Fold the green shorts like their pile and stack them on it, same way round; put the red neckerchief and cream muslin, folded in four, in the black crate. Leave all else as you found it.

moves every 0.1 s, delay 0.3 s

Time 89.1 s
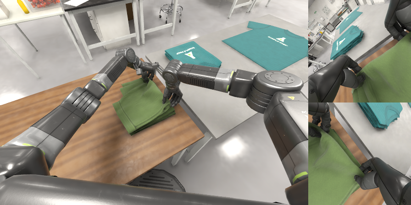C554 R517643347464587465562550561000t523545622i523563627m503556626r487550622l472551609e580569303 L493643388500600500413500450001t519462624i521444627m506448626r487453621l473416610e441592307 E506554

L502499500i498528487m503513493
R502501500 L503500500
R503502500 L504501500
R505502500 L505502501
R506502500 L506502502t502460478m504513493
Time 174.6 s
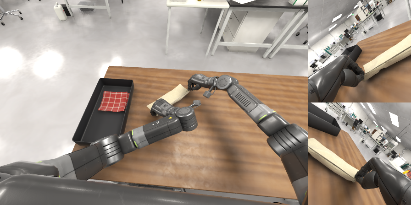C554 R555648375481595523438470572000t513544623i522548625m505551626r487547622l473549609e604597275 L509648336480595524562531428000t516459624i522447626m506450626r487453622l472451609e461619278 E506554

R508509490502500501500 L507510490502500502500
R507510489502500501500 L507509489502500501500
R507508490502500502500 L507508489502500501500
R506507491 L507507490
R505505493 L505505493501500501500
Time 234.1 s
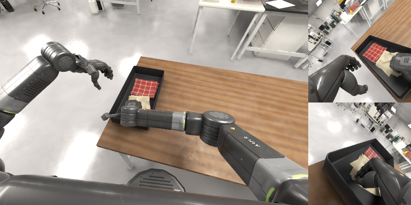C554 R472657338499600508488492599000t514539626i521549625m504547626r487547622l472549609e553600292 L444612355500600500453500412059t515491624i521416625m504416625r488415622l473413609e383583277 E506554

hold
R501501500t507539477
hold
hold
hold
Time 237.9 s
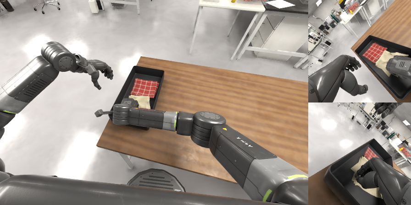C554 R468655340500600509497491600000t514545622i522552626m503548624r487550622l472552609e545599291 L445612355500600500453500412059t515491624i521416625m504416625r488415622l473413609e384583276 E506554

R501499499495498501500m499502501
R501499499494498501500
R502499499493497501500
R502499498492497502500
R502499499493497502500
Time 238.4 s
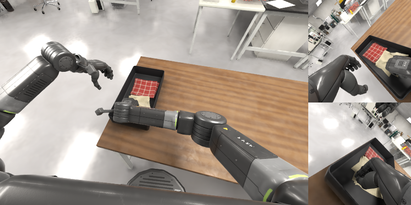C554 R468655340498600503495497600000t514544623i522552626m503550625r487550622l472553609e546599291 L445612355500600500453500412059t515491624i521416625m504416625r488415622l473413609e384583276 E506554

R501499498493497501500m501500500
R500499498493497501500e499494504
R500499498493498502500m501499500
R501499499494498502500e500492505
R501499499496498501500
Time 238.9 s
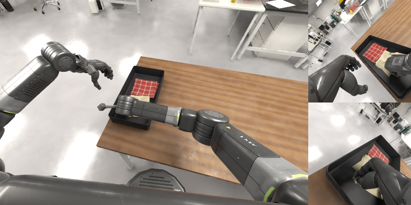C554 R468655339497599490490510599000t513544623i522551626m503551626r487550622l472553609e547598292 L444612355500600500453500412059t515491624i521416625m504416625r488415622l473413609e384583276 E506554

R501498499497499500500e500491506
Re499494504
Rm500499499
hold
hold
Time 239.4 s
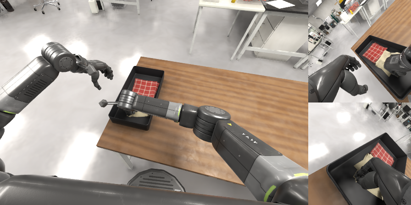C554 R468656338495598482487517598000t513544623i522551626m503551626r487550622l472553609e548595294 L444613355500600500453500412059t515491624i521416625m504416625r488415622l473413609e384583276 E506554

R501500499
R501501499
R501503498
R500504498
R500504499t501503500i500496499m501495500r500496500l500498500
R501502499t503518494i498487495m501491498l501496500
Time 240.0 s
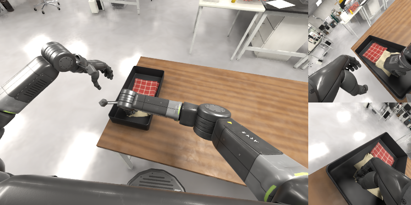C554 R468656338495598482488518598000t513544623i522551626m503550625r487550622l472553609e547595294 L444612355500600500453500412059t515491624i521416625m504416625r488415622l473413609e384583276 E506554

Rt505533484i497480490m501489495
Rt506541477i496477487m502488493
R501500498
R499500499i497475487
R499500500500501501500
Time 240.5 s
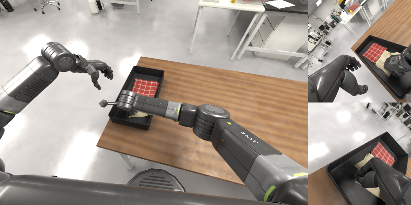C554 R468657339496598482488518598000t515546623i522550626m507547625r487547622l473549609e547595294 L444612355500600500453500412059t515491624i521416625m504416625r488415622l473413609e383583276 E506554

R499500501500502501500t508536478i497475487
R498500501500503500500
R497500501500503500500
R497500501500503500500t508536478
R496500501500503500500
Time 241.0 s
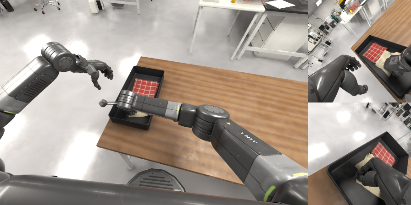C554 R467657339495598482489518598000t513549623i521549625m503547625r487547622l473549609e546595294 L444612355500600500453500412059t515491624i521416625m504416625r488415622l473413609e384583276 E506554

R496500501500503500500
R497500501
R497500501500502501500
R498500501500502501500
hold
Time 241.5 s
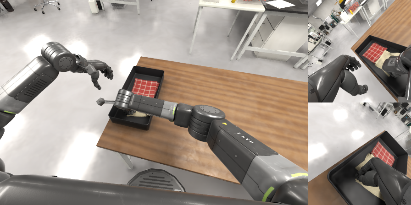C554 R465657340494598482494518598000t513549623i521549625m503547625r487547622l473549609e542594293 L444612355500600500453500412059t515491624i521416625m504416625r488415622l473413609e384583276 E506554

hold
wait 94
R499500500500501500500
R498500501500502500500
R497500502501503500500
R497500503501503500500
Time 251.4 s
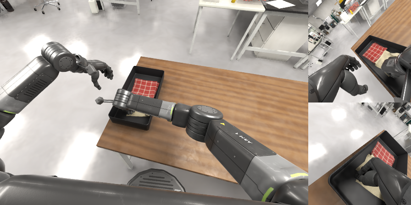C554 R464657340493598482496518598000t513549623i521549625m503547625r487547622l473549609e541594293 L444612355500600500453500412059t515491624i521416625m504416625r488415622l473413609e384583276 E506554

R497500503
R498500503500502500500
R498500502500503500500
R498500502
hold
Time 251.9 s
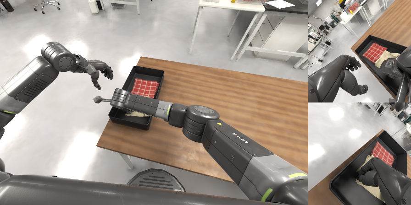C554 R462657342493598483500518598000t513550623i521549625m503547625r487547622l473549609e537593293 L444612355500600500453500412059t515491624i521416625m504416625r488415622l473413609e384583276 E506554

R500500501500501501500
hold
hold
R501500499
hold
